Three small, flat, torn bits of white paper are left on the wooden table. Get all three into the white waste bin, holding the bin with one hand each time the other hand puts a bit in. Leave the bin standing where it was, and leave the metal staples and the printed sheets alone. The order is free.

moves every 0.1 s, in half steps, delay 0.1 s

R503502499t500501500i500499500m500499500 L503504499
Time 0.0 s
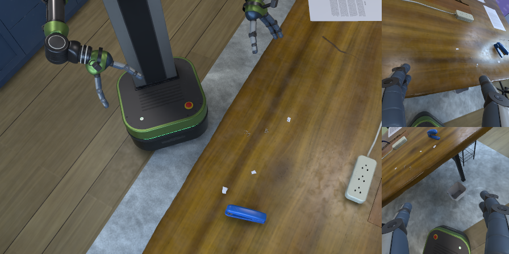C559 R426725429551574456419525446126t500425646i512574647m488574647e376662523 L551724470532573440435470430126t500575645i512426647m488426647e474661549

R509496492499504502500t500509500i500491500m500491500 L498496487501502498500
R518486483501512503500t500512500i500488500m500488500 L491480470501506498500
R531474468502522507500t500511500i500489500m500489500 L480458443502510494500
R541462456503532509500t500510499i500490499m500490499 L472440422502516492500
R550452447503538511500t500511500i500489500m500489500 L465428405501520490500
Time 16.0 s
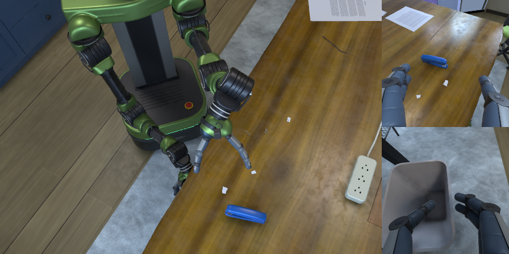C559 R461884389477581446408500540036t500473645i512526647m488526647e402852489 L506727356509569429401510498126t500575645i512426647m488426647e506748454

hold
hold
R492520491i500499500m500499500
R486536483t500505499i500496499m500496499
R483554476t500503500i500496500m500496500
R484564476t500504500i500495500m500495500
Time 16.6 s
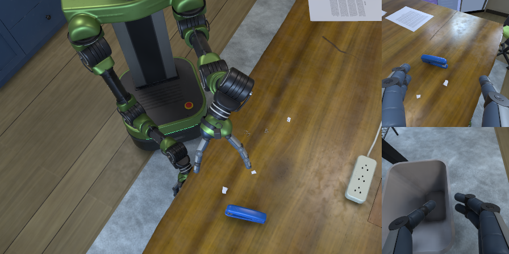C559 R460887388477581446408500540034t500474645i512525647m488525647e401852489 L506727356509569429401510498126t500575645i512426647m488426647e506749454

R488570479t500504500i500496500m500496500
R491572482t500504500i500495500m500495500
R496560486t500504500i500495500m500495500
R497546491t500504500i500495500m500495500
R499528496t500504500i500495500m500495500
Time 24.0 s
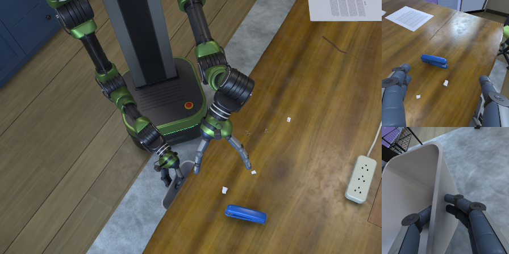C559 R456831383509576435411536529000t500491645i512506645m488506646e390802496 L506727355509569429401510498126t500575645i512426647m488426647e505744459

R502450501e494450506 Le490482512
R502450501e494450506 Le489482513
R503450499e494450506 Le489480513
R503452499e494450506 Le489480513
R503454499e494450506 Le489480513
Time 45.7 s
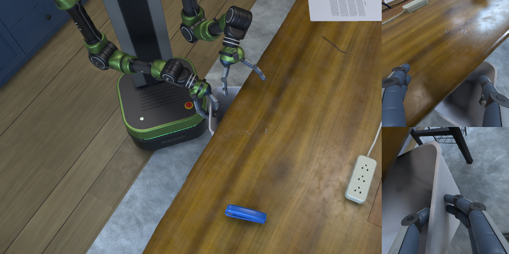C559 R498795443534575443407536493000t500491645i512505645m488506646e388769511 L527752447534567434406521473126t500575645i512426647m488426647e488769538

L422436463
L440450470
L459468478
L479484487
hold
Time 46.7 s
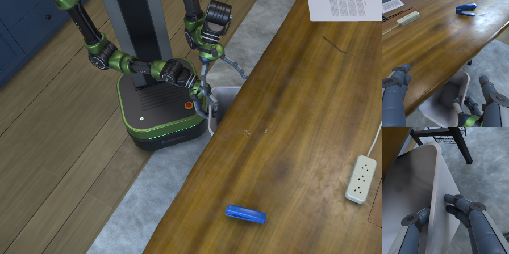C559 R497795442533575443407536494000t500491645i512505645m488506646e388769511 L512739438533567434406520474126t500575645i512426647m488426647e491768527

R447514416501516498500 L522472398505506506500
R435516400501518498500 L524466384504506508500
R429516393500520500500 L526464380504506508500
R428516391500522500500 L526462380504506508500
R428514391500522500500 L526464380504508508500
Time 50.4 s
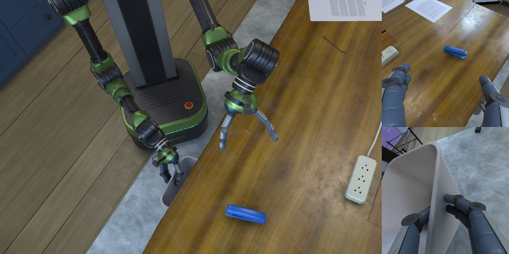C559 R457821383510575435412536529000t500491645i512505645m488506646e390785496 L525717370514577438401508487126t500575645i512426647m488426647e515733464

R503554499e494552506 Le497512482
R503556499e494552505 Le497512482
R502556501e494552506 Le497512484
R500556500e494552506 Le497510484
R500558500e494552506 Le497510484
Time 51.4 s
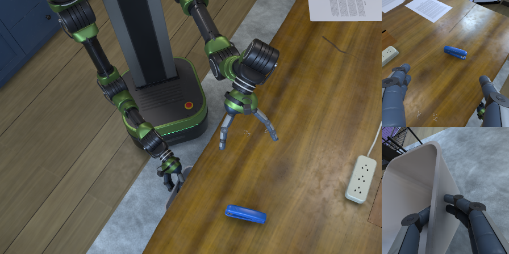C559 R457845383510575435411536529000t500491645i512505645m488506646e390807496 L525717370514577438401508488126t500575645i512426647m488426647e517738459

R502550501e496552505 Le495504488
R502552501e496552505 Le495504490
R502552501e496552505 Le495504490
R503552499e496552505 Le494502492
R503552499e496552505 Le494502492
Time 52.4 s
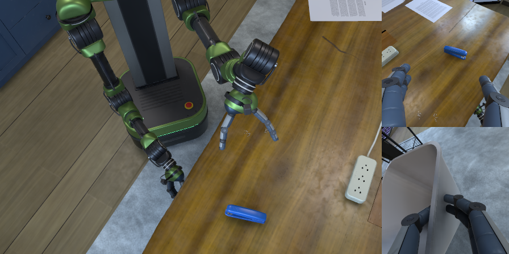C559 R457867383510575435411536529000t500491645i512505645m488506646e390829496 L525717370514577438401508488126t500575645i512426647m488426647e518741456

R502552501e496552505 Le490498497
R502550501e497552503 Le490496499
R502548501e497552503 Le489496501
R500544500e497552503 Le489494503
R500542500e497552503 Le489494503
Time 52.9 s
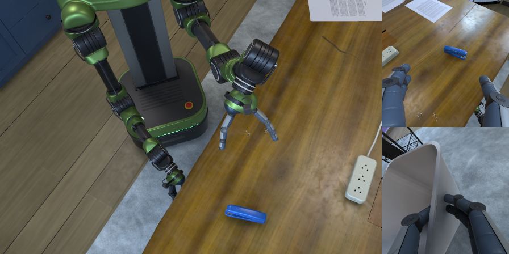C559 R457879383510575435411536529000t500491645i512505645m488506646e390842496 L525717370514577438401508488126t500575645i512426647m488426647e517740457

R501540498e497548503 Le488492505
R503538499e497542503 Le488492505
R502534501e497534503 Le488492505
R502532501e496530505 Le488494505
R502528501e496528505 Le489494503
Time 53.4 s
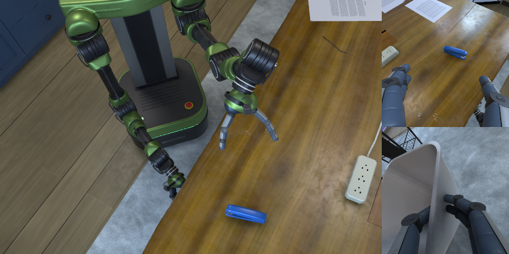C559 R457886383510575435411536529000t500491645i512505645m488506646e390850496 L525717370514577438401508488126t500575645i512426647m488426647e517739458

R502526501e497526503 Le488494505
R500522500e497522503 L503506497
R500520500e497518503
R500518500e497516503
R502516501e497512503 L503504499
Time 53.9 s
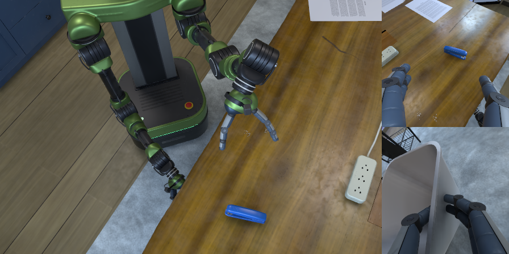C559 R457890383510575435411536529000t500491645i512505645m488506646e390855496 L525717370514577438401508487126t500575645i512426647m488426647e516738460

Re497510503
R502506501
hold
hold
R500524500
R499544502
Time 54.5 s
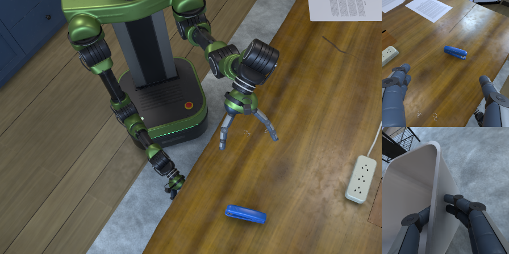C559 R457892383510575435411536529000t500491645i512505645m488506646e390856496 L525717370514577438401508487126t500575645i512426647m488426647e516737460

R499558502
R499556502500502500500
R500546500
R500536500
R500522500
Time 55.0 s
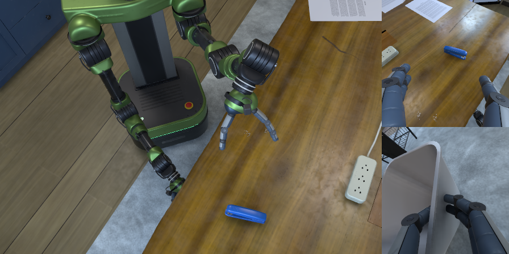C559 R457902383509576435412536530000t500491645i512505645m488506646e390856496 L525717370514577438401508487126t500575645i512426647m488426647e516737460

hold
hold
hold
hold
R502506501499500502500t500516492i500491496m500488494
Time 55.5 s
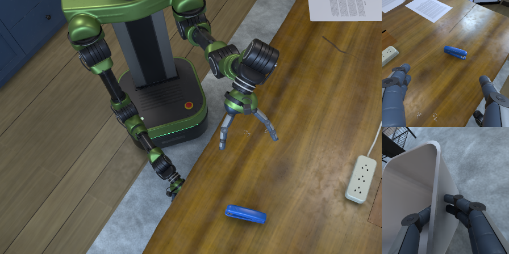C559 R457904383509575435412536530000t500491645i512505645m488506646e390856496 L525717370514577438401508487126t500575645i512426647m488426647e516737460

Rt500504498i500498499m500497499
Rt500499500i500501500m500501500
Rt500498500i500503500m500503500
Rt500497500i500504500m500504500
Rt500495499i500506500m500507500
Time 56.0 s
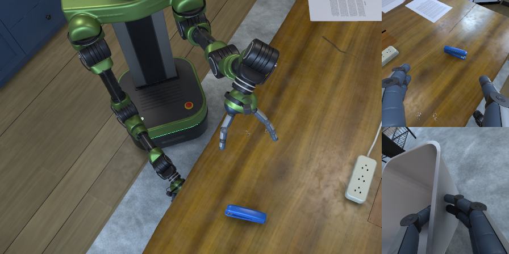C559 R457904383508575435411536530003t500488646i512507645m488508646e391856496 L525717370514577438401508487126t500575645i512426647m488426647e516737460

Rt500486499i500514501m500514500
Rt500489500i500513502
Rt500493500i500511501
hold
hold
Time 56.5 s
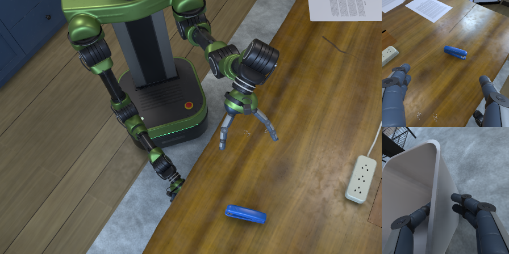C559 R457904383509575435411536530028t500476645i512521646m488522646e391856496 L525717370514577438401508487126t500575645i512426647m488426647e516737460

hold
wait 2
R502504501501500503500t500495500i500505500m500505500
R502500501504500508500
R504496499508502515500
R504490499510506526500
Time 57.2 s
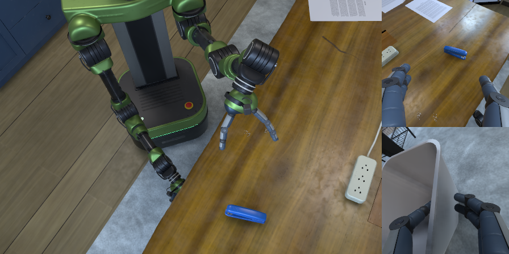C559 R457904383507576435411534530036t500473645i512526646m488526646e391856495 L525717370514577438401508487126t500575645i512426647m488426647e516737460

R506480500512508533500t500497500i500503500m500503500
R508452509514510536500
R512422516512510533500t500494500i500506500m500506500
R515400526512510529500t500487500i500513500m500514500
R517392533509506524500t500480500i500521500m500521500
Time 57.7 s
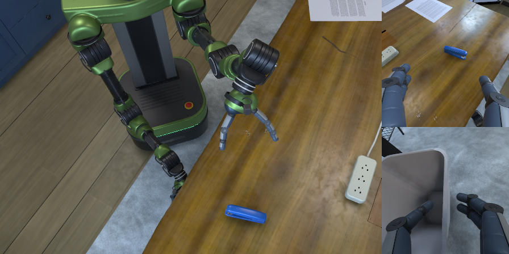C559 R458896385487580442408511537044t500469645i512530646m488530646e397854491 L525717370514577438401508487126t500575645i512426647m488426647e516737460

R518396537506504514500t500481500i500520500m500520500
R518410537
R514432530i500506500
R510456520
R507480511
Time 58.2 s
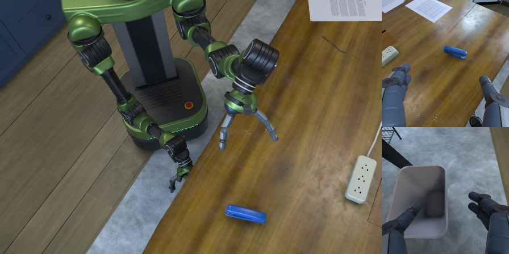C559 R461873393477581446408500540089t500447645i512553647m488552646e402852490 L525717370514577438401508487126t500575645i512426647m488426647e516737460

hold
hold
R501502498
hold
hold
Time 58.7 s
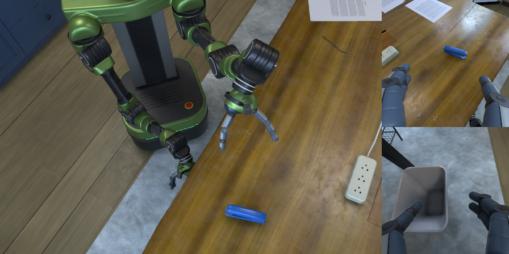C559 R462871394476581446408500540089t500446645i512553647m488553646e403852490 L525717370514577438401508487126t500575645i512426647m488426647e516737460

hold
hold
hold
hold
hold
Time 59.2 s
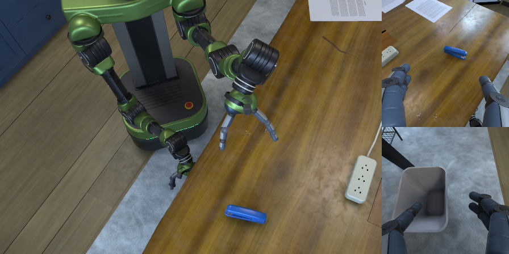C559 R462871394476581446408500540089t500446645i512553647m488553646e403852490 L525717370514577438401508487126t500575645i512426647m488426647e516737460

done
